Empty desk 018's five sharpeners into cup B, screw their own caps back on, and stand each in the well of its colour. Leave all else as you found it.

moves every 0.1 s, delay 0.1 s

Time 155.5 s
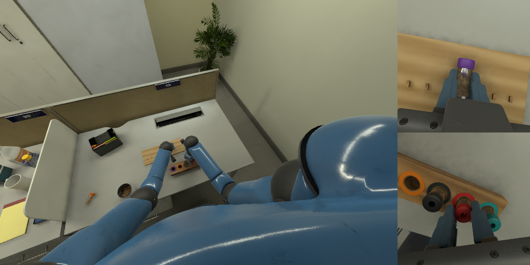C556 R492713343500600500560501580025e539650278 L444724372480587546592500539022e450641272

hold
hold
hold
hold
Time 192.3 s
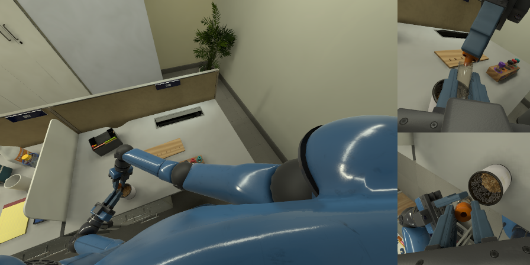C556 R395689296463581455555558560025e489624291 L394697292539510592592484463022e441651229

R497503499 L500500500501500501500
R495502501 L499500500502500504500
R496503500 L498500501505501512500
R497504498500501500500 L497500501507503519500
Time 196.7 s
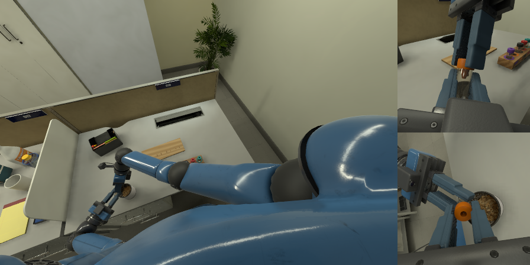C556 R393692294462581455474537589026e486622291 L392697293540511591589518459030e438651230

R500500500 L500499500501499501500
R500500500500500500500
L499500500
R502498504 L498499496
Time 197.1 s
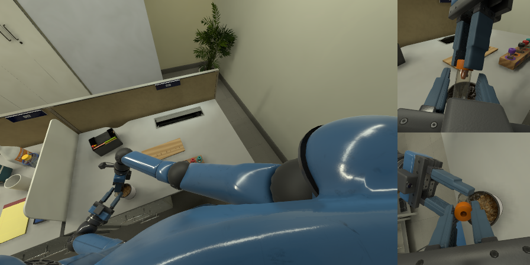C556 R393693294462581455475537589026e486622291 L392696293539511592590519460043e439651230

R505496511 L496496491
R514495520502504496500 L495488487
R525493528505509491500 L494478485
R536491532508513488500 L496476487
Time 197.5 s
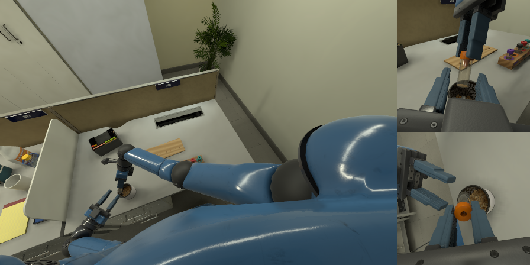C556 R398691301464584459481536591026e489624292 L390693289538511592590519460043e439651229

R546490532509515486500 L498480491
R552491530509514486500 L499488496
R554493528508513487500
R555495525507512488500
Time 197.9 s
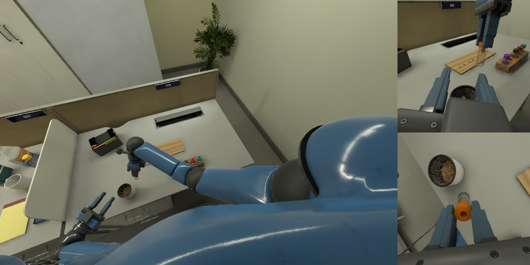C556 R418687315474594478507525597026e501635290 L389685285538511592590519460043e441652229

R556496524507511488500 L500500500
R557498523506510489500
R557502521506509491500
R556508520505508492500
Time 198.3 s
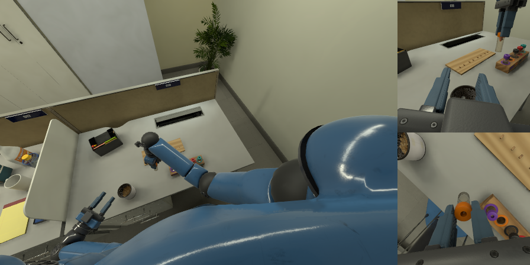C556 R443685325487599490527513596026e514642287 L389686285538511592590519460043e441652229

R555513519504507492500
R548523517504506493500
R539534513504505494500
R525534508503504495500
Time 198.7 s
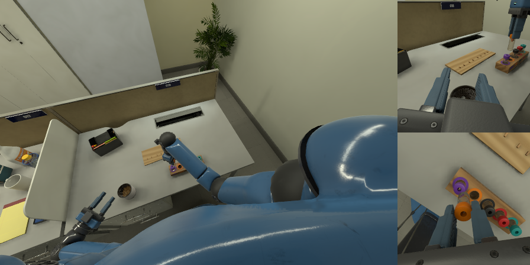C556 R466693333497600498538503593026e526647284 L389686285538511592590519460043e441652229

R511525504
R503514501501501499500
R501505500
hold
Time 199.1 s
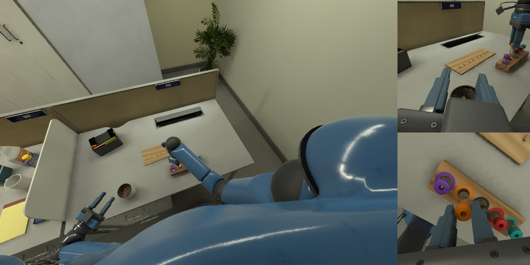C556 R471703335500600500541500591026e530648282 L389686285538511592590519460043e441652229

hold
hold
hold
hold
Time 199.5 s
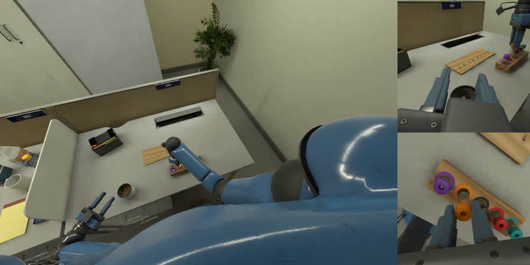C556 R471703335500600500541500591026e530648281 L389686285538511592590519460043e441652229

R499504500
R499507499
R500508499
R500509500
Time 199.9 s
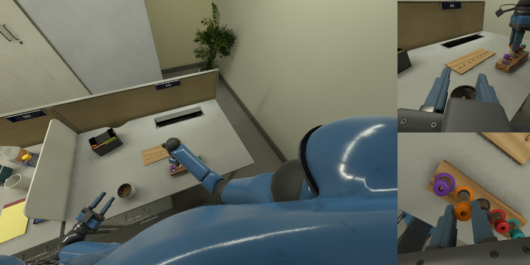C556 R471705335500600500541500591026e530648281 L389686285538511592590519460043e441652229

R500512500
R500513500
R500513500
R500512500
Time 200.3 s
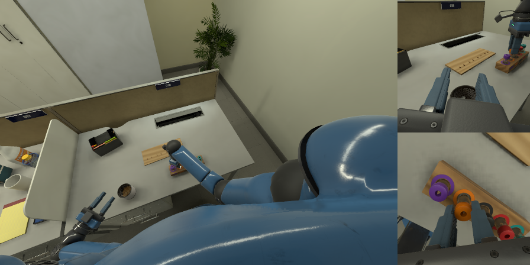C556 R470710335500600500541500591026e530648281 L389686285538511592590519460043e441652229

R500507500
hold
hold
hold
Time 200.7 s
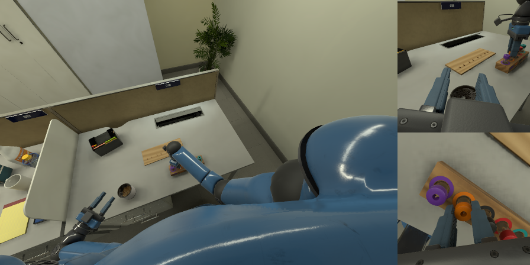C556 R470713335500600500541500591026e529648282 L389686285538511592590519460043e441652229

R501501500500500500510
hold
hold
hold
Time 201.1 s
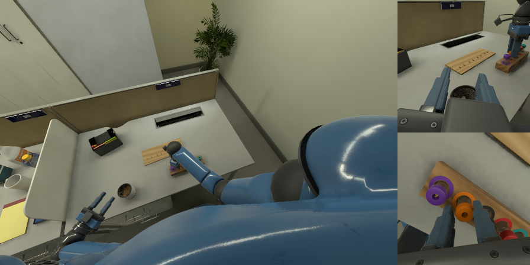C556 R471713335500600500541500591036e530648282 L389686285538511592590519460043e441652229

R500495500
R500486500
R500475499
R500464500
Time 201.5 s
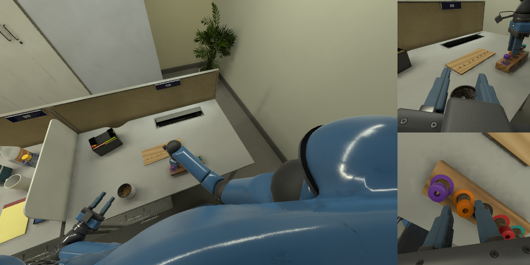C556 R471709335500600500541500591036e530648281 L389686285538511592590519460043e441652229

R500462500
R500468500
R500479500
hold
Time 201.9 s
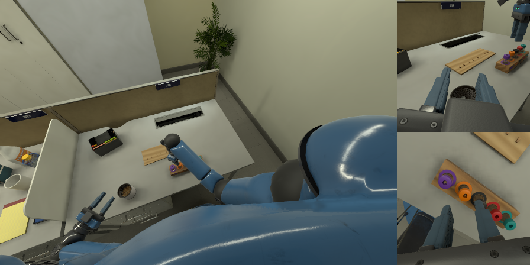C556 R471694335500600501541500591036e529648282 L389686285538511592590519460043e441652229

R500499500
hold
hold
hold
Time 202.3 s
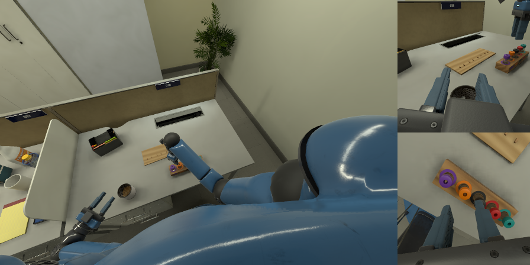C556 R471693335500600500541500591036e529648282 L389686285538511592590519460043e441652229

hold
hold
hold
hold
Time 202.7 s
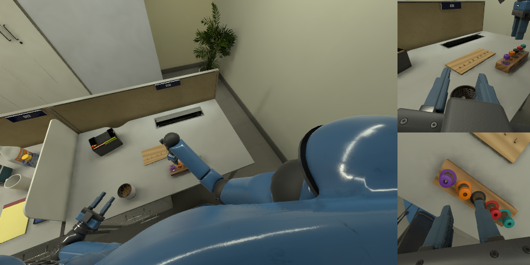C556 R471693335500600500541500591036e529648282 L389686285538511592590519460043e441652229

hold
hold
hold
hold
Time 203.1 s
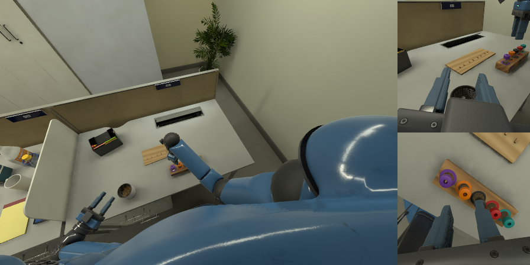C556 R471693335500600500541500591036e529648282 L389686285538511592590519460043e441652229

hold
hold
hold
hold
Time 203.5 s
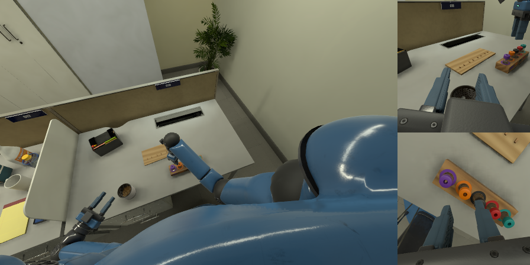C556 R471693335500600500541500591036e529648282 L389686285538511592590519460043e441652229

hold
hold
hold
hold
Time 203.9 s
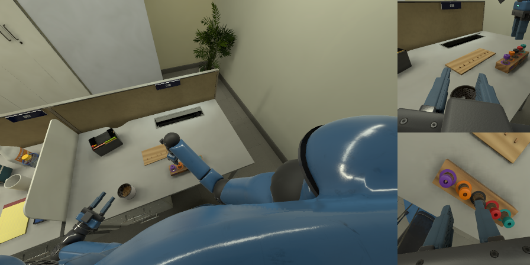C556 R471693335500600500541500591036e529648282 L389686285538511592590519460043e441652229

hold
hold
hold
hold
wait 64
done
